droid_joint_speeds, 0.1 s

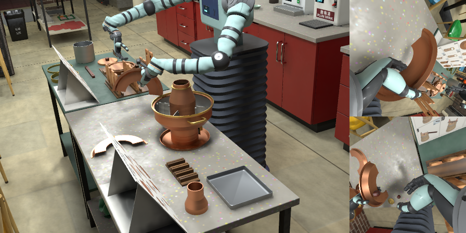R joints 57 48 -53 70 137 -91 110, 508 -151 1019, -36 89 -26, 27 -17 -95, 34, tips 12 16 104, 18 62 106, 4 62 105. L joints 35 31 -37 80 107 -65 117, 494 35 960, -4 -100 0, -28 1 96, 60, tips 13 -6 105, 18 -80 106, 4 -77 106. Torso joints 357. Base. Camera 1051 1978 1687, -31 -84 -44, -92 38 -7

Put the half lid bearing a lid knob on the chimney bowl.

[-0.09, -0.16, 0.02, -0.12, 0.08, 0.12, 0.04, 0.58, 0.000, 0.000, 0.000, 0.000, 0.000, 0.000, 0.000, 0.000, 0.000, -0.19, -0.01, 0.02, 0.28, -0.25, 0.38, 0.42, 0.43, 0.000, 0.000, 0.000, 0.000, 0.000, 0.000, 0.000, 0.000, 0.000, 0.000, 0.000, 0.000, 0.00]
